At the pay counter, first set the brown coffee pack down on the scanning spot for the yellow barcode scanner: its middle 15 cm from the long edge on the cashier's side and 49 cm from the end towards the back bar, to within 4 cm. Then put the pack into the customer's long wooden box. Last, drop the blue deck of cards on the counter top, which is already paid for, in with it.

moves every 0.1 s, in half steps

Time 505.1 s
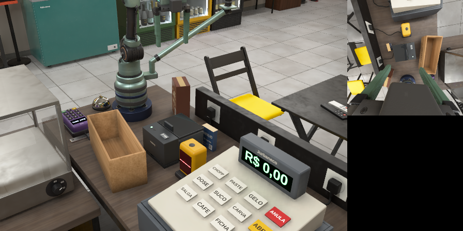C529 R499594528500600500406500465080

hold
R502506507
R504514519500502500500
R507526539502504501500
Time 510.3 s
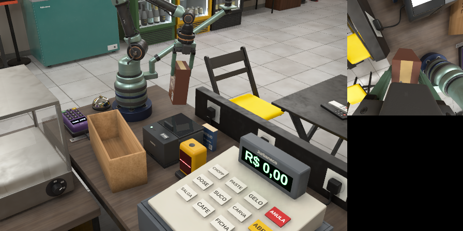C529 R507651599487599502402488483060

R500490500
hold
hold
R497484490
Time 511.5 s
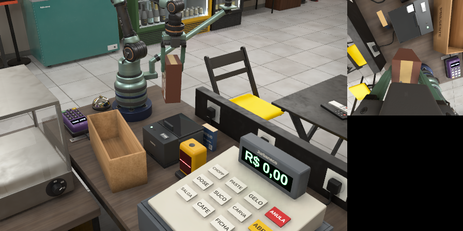C529 R497633567494600505402495483060

R473462398500500496500
R473466396
R471468395501502498500
R470470394503502499500
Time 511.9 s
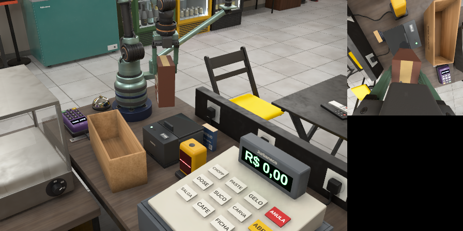C529 R491626545496600506401497484059

R468472394503502499500
R468476392503502499500
R474482389
R488488386501504498500
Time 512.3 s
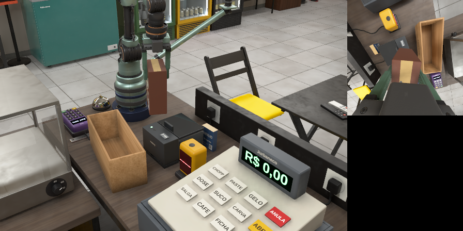C529 R485622526497600508401498485059

R503496386500504500500
R520508386498506499500
R529518389498506499500
R530532392498510499500
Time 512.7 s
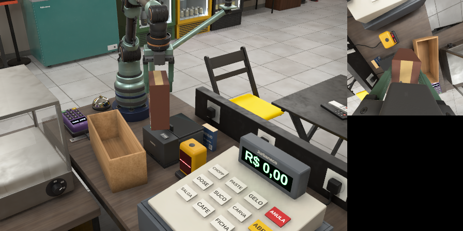C529 R488624500497600508401498489059

R525546396496512500500
R514562401496516500500
R503572407496520500500
R495582417496520500500
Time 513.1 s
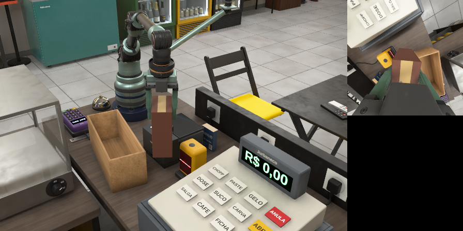C529 R490637480498600506400498502059

R489588427496520500500
R489594440497518501500
R488598453498514499500
R494592470498510499500
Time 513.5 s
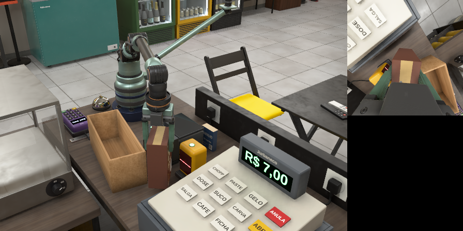C529 R488657469499600504401498513059

R496578483
R500558494500502500500
R501542498
R502528501
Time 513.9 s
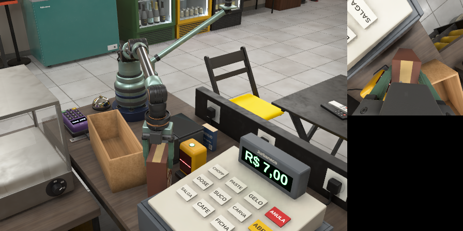C529 R488669468499600504401498514059

R499522502
R500510500
R499510502
hold
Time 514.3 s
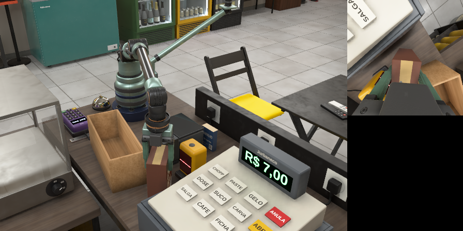C529 R487670468499600504401499514059

hold
R501512503502500501521
hold
hold
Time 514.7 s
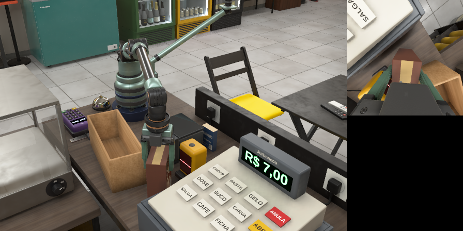C529 R487671468499600504401498514078

hold
hold
R500498504498500499500
R502498507496500499500
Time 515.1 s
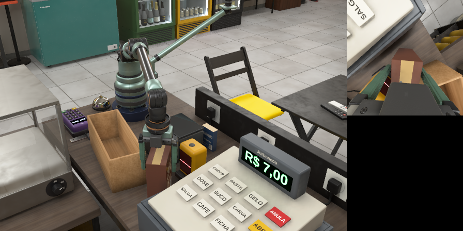C529 R487671468499600503401499514080

R501498509494502498500
R501498509
R500498504498500499500
hold
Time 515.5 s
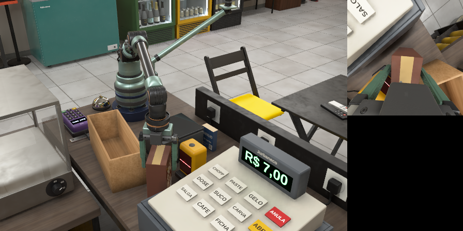C529 R488671470500600501401500515080

hold
hold
hold
hold
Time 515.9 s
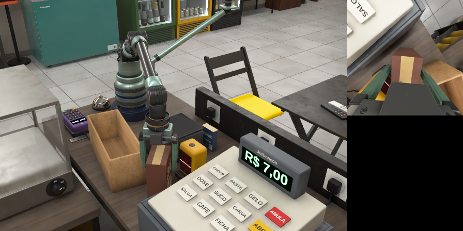C529 R488671470500600501401500514080

hold
R499500502498500499460
R500500500498500499460
R500500500500500500460
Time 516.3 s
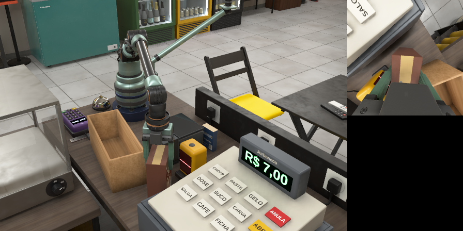C529 R488671470500600500401500514059

R500500500500500500490
R500494500500500500490
R500482500500500500490
R501464498
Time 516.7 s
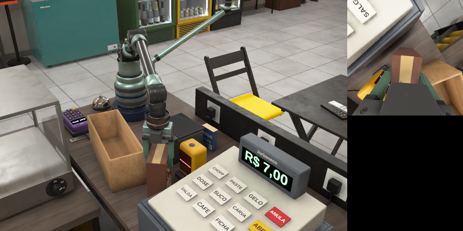C529 R488669470500600500401500514059

R500450500
R500438500
R500430500
R500434500
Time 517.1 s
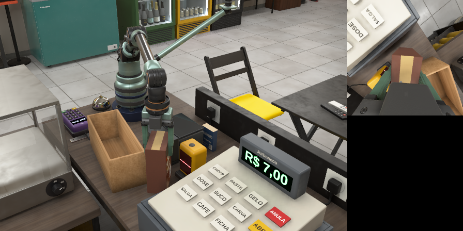C529 R488656470500600500401500514059

R500446500
R500466500
R500484500
hold
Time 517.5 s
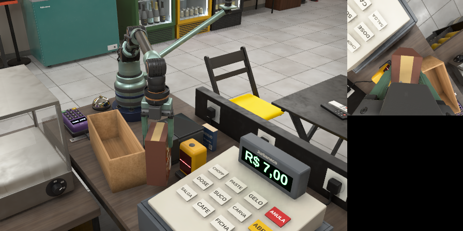C529 R488651470500600500401500514059

hold
R499484502
R500466504500498500500
R503442510500496500500
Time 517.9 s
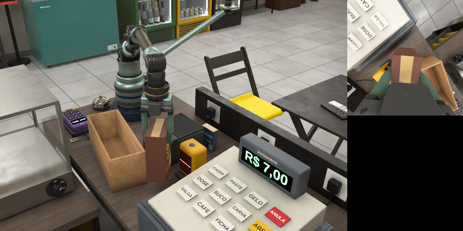C529 R488646470500600500401500514059

R504428519500490500500
R494420528500484500500
R479422537500478500500
R459436546500474500500
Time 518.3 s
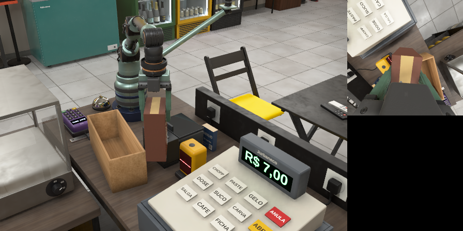C529 R485631476500600500400500501059

R440450552500470500500
R424470559500466500500
R415486562500466500500
R413502561500466500500
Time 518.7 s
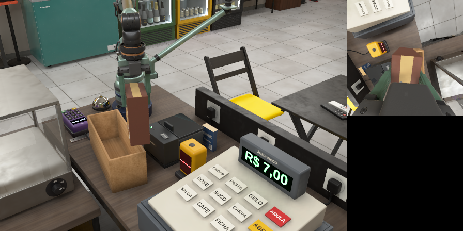C529 R469626489500600499403500478059

R419514557502468501500
R433526547502474501500
R448536536500482500500
R469546520500490500500
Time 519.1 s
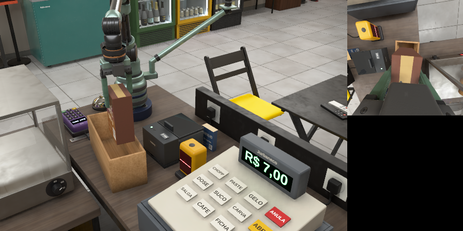C529 R456633498500600499408500461059

R486554510
R497568503502498501500
R500578500
R501582498
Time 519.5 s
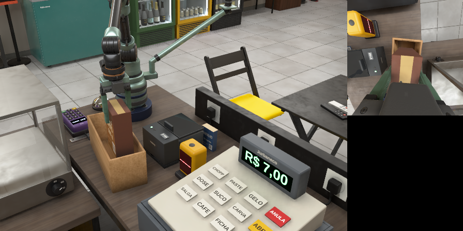C529 R455648498500600500408500460059

R501582498
R500576500
R500568500
R500552500
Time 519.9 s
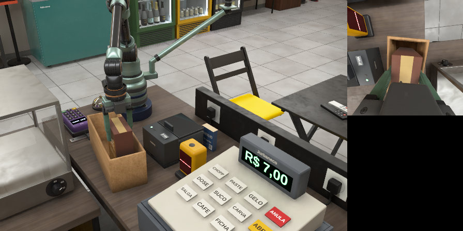C529 R455664498500600500408500460059

R500536500500500500500
R501524498
R500520500
R500510500
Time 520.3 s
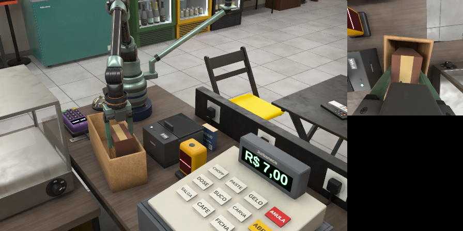C529 R455669498500600500408500460059

hold
hold
R499506502500500500510
hold
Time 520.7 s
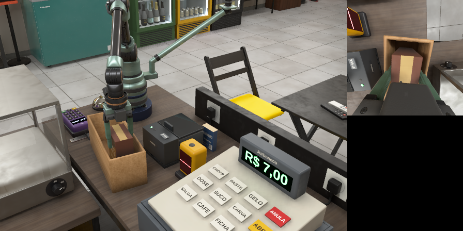C529 R455669498500600500408500460069

hold
hold
R500492500
R500476500
